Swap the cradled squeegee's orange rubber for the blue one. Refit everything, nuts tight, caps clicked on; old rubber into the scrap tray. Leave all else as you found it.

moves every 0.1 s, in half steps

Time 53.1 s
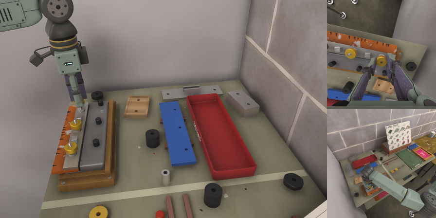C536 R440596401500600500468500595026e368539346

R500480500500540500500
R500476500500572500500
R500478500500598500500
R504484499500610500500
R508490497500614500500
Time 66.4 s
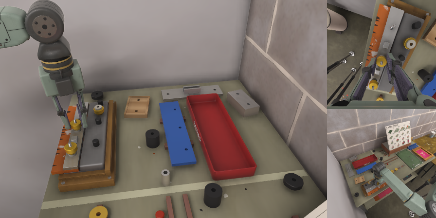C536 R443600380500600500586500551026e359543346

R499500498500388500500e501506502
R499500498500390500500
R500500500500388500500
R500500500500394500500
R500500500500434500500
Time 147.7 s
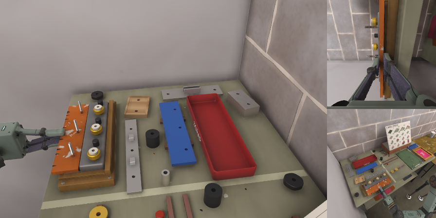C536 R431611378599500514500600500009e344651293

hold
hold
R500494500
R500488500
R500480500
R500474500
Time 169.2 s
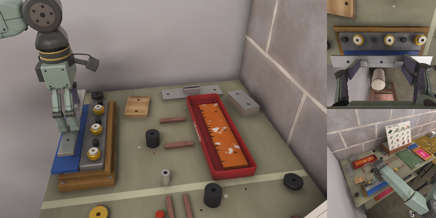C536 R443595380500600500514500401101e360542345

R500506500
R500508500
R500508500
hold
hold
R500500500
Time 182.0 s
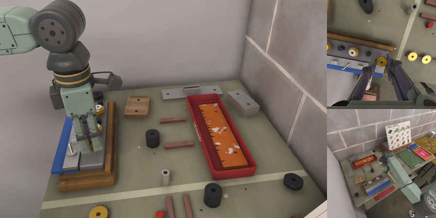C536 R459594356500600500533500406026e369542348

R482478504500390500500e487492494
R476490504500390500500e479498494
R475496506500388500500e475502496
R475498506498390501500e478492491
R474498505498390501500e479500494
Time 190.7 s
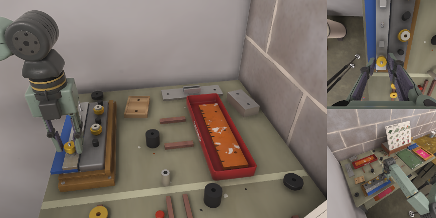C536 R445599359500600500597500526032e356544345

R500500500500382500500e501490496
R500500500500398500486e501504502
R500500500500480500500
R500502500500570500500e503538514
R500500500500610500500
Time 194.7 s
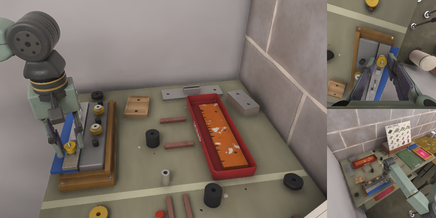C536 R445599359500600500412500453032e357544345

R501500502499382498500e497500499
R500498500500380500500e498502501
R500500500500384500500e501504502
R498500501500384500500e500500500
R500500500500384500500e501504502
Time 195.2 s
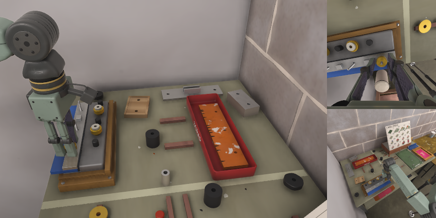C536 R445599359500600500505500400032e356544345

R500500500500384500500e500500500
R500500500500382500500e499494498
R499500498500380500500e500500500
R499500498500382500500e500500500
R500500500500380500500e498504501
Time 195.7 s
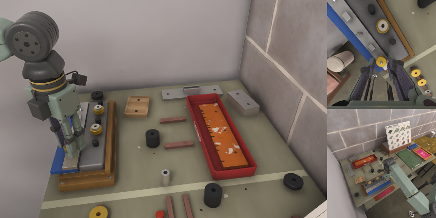C536 R445599359500600500592500461032e356544345

R500500500500384500500e500500500
R500500500500382500500e501504502
R500500500500384500500
R500500500500384500500e500500500
R499500498500398500486
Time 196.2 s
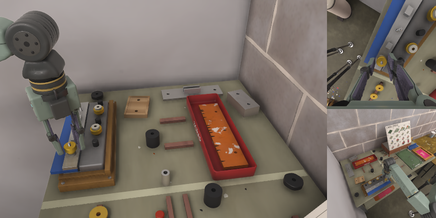C536 R445599359500600500577500564032e356543345

R500502500500482500500e499512504
R500500500500570500500
R500500500498610501500
R500500500500616500500
R500500500500618500500
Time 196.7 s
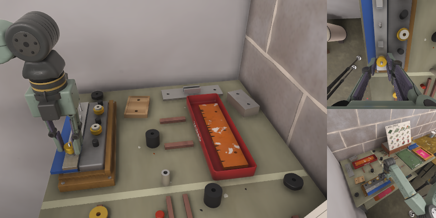C536 R445599359500600500600500498026e357550347

R500500500500618500500
R500500500500616500500e499510503
R500500500500616500500
R500500500500618500500e500500500
R500500500500618500500e499492498
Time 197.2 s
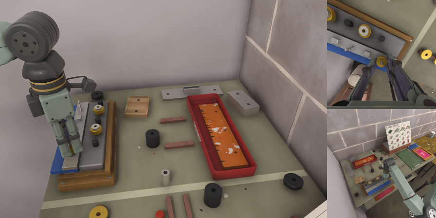C536 R445599359500600500542500409026e357554348

R500500500500616500500
R500500500500618500500e502498499
R500500500500618500500
R500500500500620500500e503504501
R500500500500620500500e504492499
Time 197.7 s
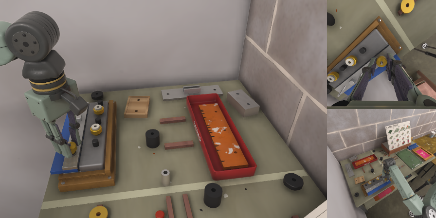C536 R445599359500600500436500423026e357555349

R500500500500620500500
R500500500500616500500e502496499
R500500500500616500500e504492499
R500500500500620500500e503502501
R500500500500620500500e502496499
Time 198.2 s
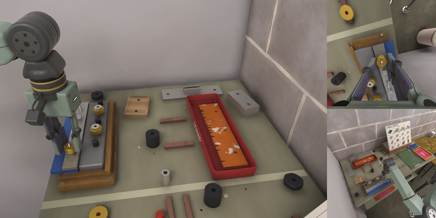C536 R445599359500600499403500522026e357554349

R500500500502618499500
R500500500502620499500
R500500500500618500500
R502500499500612500500
R502500499500568500500
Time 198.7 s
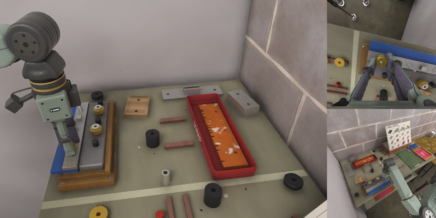C536 R445599359500600500471500596026e358560350

R500500500500524500500
hold
hold
R502500499500450500510e496480495
R502500499500400500506
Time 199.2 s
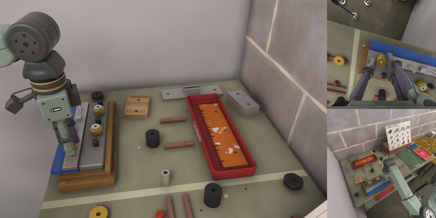C536 R445600359500600500451500587028e358559350

R500500500500384500500
R500500500500384500500
R501500502500382500500
R500500500500380500500
R500498500500382500500
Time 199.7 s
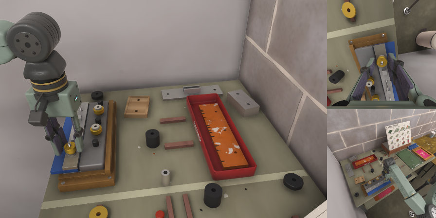C536 R446600359500600500400500495032e357550347

R500498500500382500500
R499500503500384500500
R498500501499382498500e496488495
R500500500499382498500e499496498
R500500500500382500500e499506503
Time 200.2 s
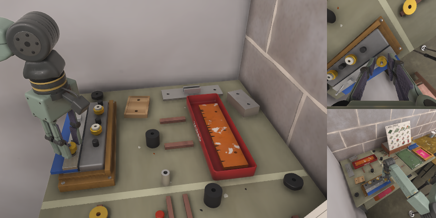C536 R445600359500600500461500408032e356544345

R500500500500380500500e500500500
R500500500500382500500e501506502
R498500501500382500500
R500500500500384500500e500500500
R499500498500384500500e500500500
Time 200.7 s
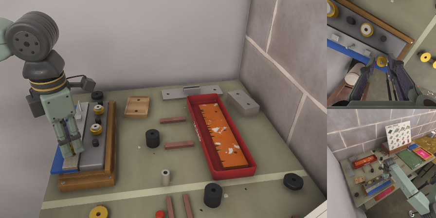C536 R445599359500600500566500425032e356544345

R500500500500382500500e501508504
R498500501500382500500e502498499
R500500500500380500500e501506502
R499500498500380500500e502498499
R502500499500384500500e502496499
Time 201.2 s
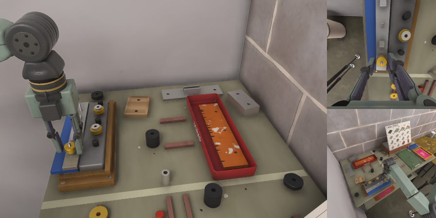C536 R445599359500600500596500526032e356544345

R500500500500382500500e502496499
R500500500498398501486
R500500500500480500500
R500500500500570500500
R500500500500612500500
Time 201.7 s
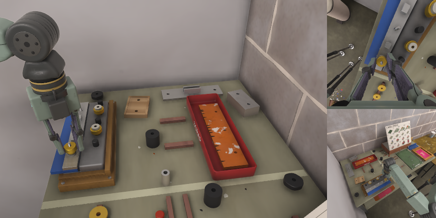C536 R445599359500600500591500541027e356545345

R500500500500616500500e501546516
R500500500500616500500
R500500500500618500500
R500500500500618500500e502518506
R500500500500616500500e500500500
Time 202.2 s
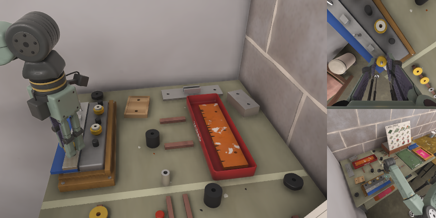C536 R445599359500600500578500437026e357554349

R500500500500618500500
R500500500500620500500e499496498
R500500500500618500500e499494498
R500500500500620500500e501506502
R500500500500618500500e502496499
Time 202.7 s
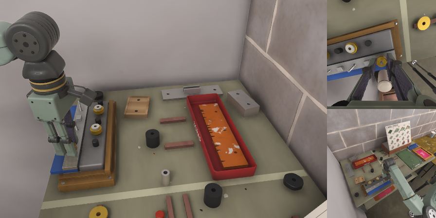C536 R445599359500600500477500403026e357554349

R500500500500620500500
R500500500500618500500e502496499
R500500500500616500500e502494499
R502500499500618500500e503508503
R502500499500620500500e502496499
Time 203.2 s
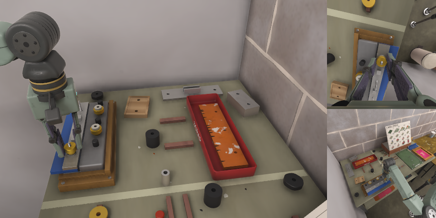C536 R445600359500600500405500468026e357555349

R502500499500618500500
R500500500500620500500e500500500
R500500500500620500500e499494498
R500500500500618500500
R500500500500618500500
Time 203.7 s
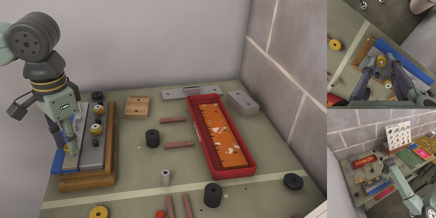C536 R445600359500600500439500579026e357555349

R500500500500608500500
R502500499500566500500
R502500499500524500500
hold
hold
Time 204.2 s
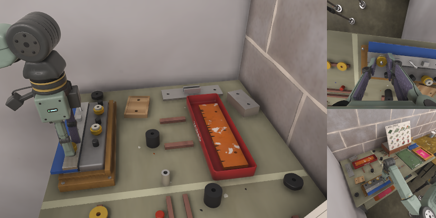C536 R445600359500600500476500597026e358559350

R500500500500452500510
R500500500500404500506
R500500500500386500500e492466490
R500500500500388500500
R500500500500390500500
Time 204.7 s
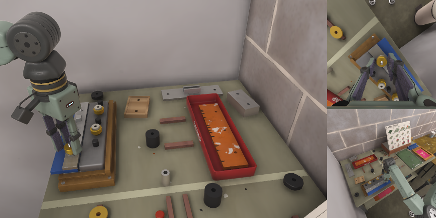C536 R445600359500600500409500542032e357553348

R500500500500388500500
R501500502500388500500
R500500500500390500500
R500500500500388500500e496474489
R500500500500386500500e496490495
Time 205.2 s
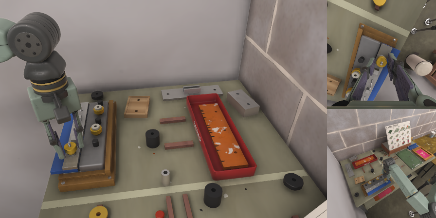C536 R445600359500600500419499441032e357544345

R501498502500388500500e499492496
R500500500500390500500e498502501
R498500501500386500500
R500500500500388500500e498504501
R500500500500388500500e498504501
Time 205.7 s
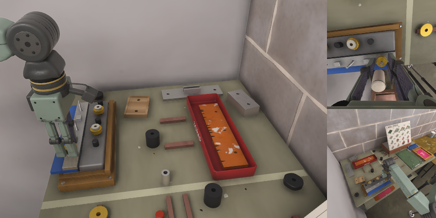C536 R445600359500600500502500400032e356544345

R500500500500390500500e499510504
R498500501500386500500e500500500
R500500500500388500500e500500500
R500500500501386502500e500498500
R499500498500386500500e499494498
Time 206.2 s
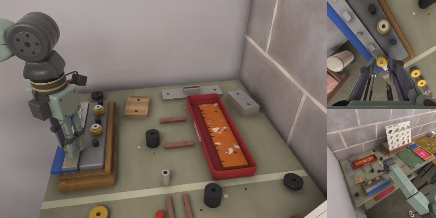C536 R445600359500600500593500462032e356544345

R499500498500386500500e500502500
R500500500500388500500
R500500500500388500500e503502501
R500498500500388500500e501502502
R500502500500386500500e501510504
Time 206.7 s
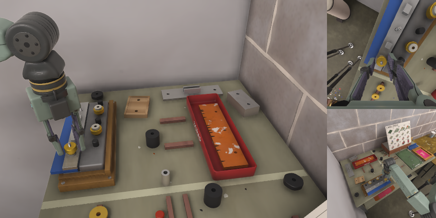C536 R445600359500600500578500562032e356544345

R500500500500386500500e502498499
R501500497500386500500
R500500500500396500500
R500500500500434500500
hold
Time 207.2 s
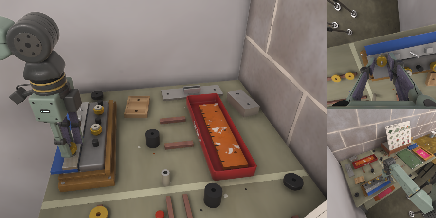C536 R445600359500600500507500600032e357538343

hold
hold
R500500500500548500486
R500500500500594500500e497538516
R500502500500610500500
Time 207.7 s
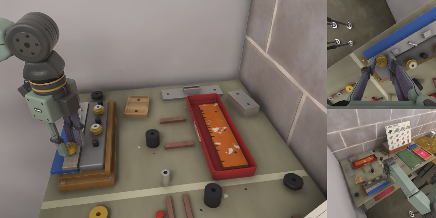C536 R445600359500600500550500587027e356542344

R500502500500612500500
R500500500500614500500
R500500500500610500500e503540514
R500500500500610500500
R500500500500610500500
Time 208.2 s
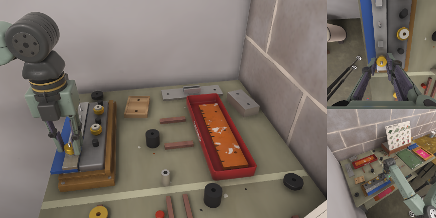C536 R445600359500600500600500499026e357553348

R500500500500612500500e500500500
R500500500500614500500
R501500502500612500500e501512504
R501500502500612500500e502496499
R501500502500612500500
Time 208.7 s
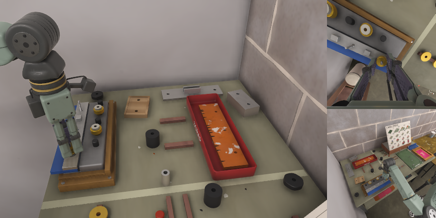C536 R445600359500600500547500412026e357554348

R500500500500612500500e499494498
R502500499500614500500e499492498
R502500499500612500500
R502500499500612500500e500500500
R502500499500612500500e499494498
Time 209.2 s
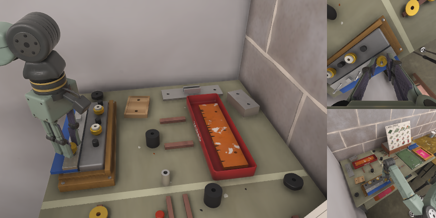C536 R445600359500600500446500416026e357554349

R502500499500612500500e501504502
R502500499500614500500e499494498
R502500499500614500500
R500500500500612500500e501508502
R499500498500614500500e497496499
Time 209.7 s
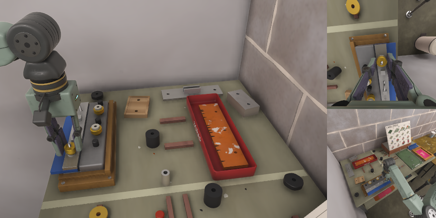C536 R445600359500600500400500506027e357554349

R500500500500612500500
R502500499500616500500e497496499
R502500499500616500500e497490497
R499500498500616500500
R500500500500606500500
